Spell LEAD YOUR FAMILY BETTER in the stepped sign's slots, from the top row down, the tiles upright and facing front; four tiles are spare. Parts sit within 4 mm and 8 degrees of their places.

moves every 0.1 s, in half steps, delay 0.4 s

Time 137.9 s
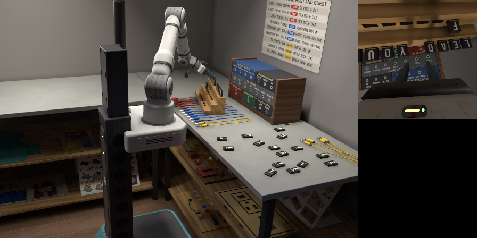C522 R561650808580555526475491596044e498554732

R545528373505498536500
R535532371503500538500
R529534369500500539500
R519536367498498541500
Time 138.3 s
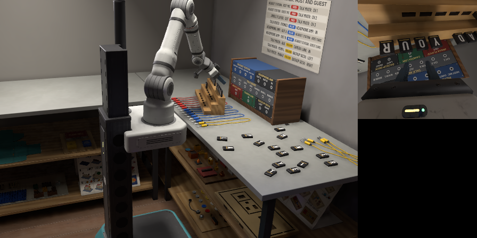C522 R572651784565568533472481594044e506541714

R514538365496500540500
R506540363494500540500
R498542361492500541500
R494542360488500540500
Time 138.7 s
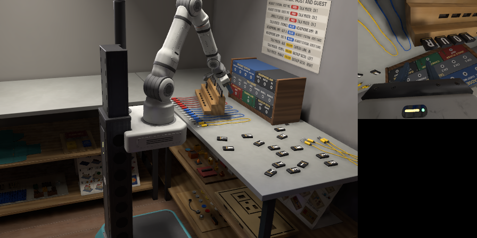C522 R579658758545582535477473594044e514535698

R492540360488500540500
R488538359486498538500
R488536361485498535500
R486536360483498535500
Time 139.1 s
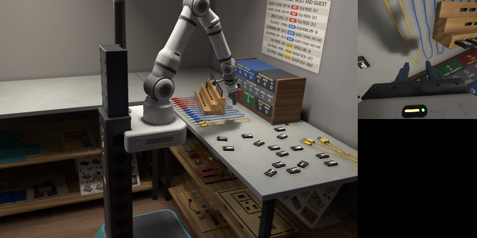C522 R580665731520593531485471595044e521534687

R486534360481498534500
R486532358479498534500
R484532358479498534500
R484532360478498531500
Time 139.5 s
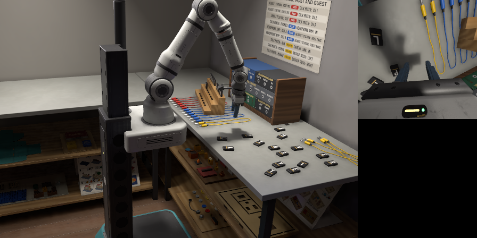C522 R577672703495597523491477597044e530536677

R485530364478498531500
R486528383479498528500
R489526406483498525500
R492528442488498515500
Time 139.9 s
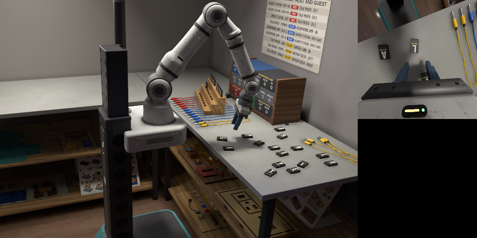C522 R574678675472595511494487599044e541542667

R494532474
R497526495
R500516500
hold
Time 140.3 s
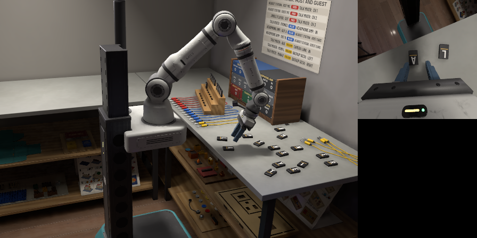C522 R571683653454589499495498600044e550549657

hold
R500500502
hold
R500500500500500502500
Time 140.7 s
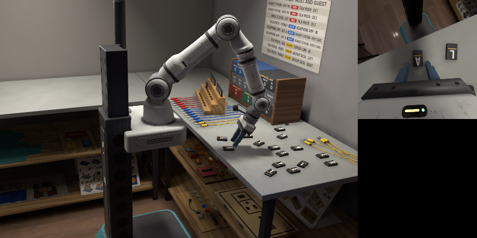C522 R570688651453588497494500600044e554553656

hold
hold
R492516500500502500500
R485530500500504500500
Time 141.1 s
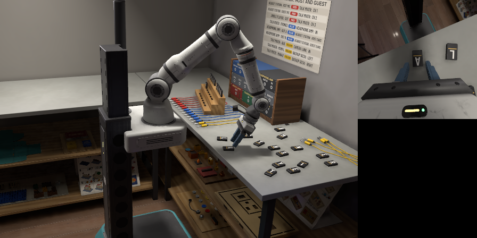C522 R570688651454589497494500600044e554553656

R485536500
R491528502
R496516501
hold
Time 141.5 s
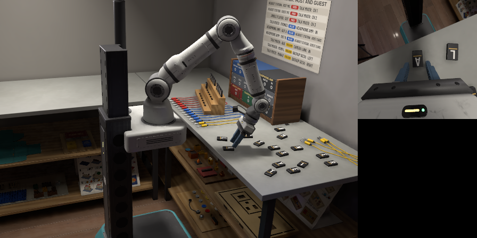C522 R569690651453588498495500600044e555554656

R500502500
R500502500500500498478
hold
hold
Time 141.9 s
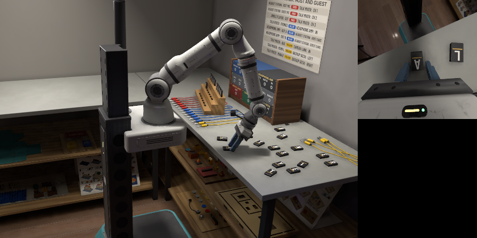C522 R568694651453588498496500600044e558557656

hold
hold
hold
hold
hold
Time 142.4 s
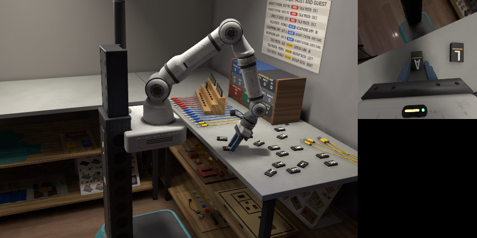C522 R568694651453588498496500600032e558557656

R500488500
R500474502
R501468511498498501500
R504472526492496500500
R513476555484494498500
R518474583479492493500
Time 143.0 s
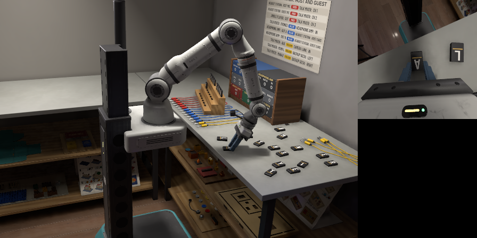C522 R568694651453588498496500600031e557557656

R522470607477490486500
R524468617476488480500
R525466622478488474500
R522466623481488470500
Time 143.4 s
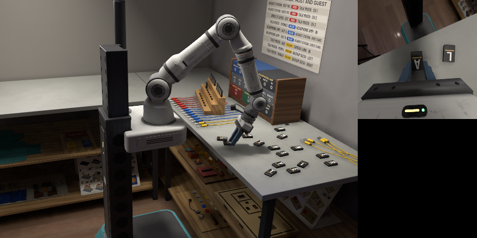C522 R569688656454588492494505600031e554553661

R522464625484488467500
R520464625486486466500
R519462627487486464500
R519462627489486460500
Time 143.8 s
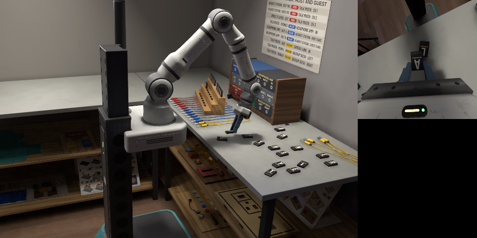C522 R574682679467591474488523596031e547549681

R519462627492486459500
R516460626494486457500
R513458627499488456500
R511454629503488455500
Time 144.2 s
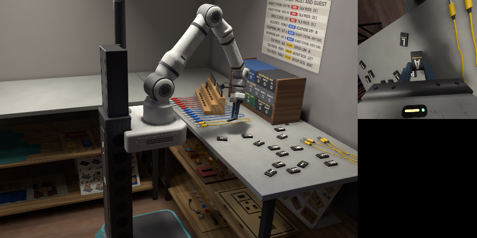C522 R578675704492592462486537592031e536546696

R509452628505492454500
R505450627509494455500
R498448630514494454500
R490446628518494455500
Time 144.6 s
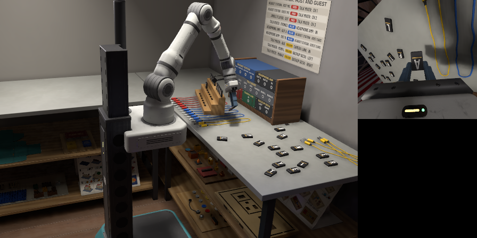C522 R582667729522588459490544589031e526546708

R482448628519496457500
R474452626522496462500
R462458625523494465500
R453462622524492469500
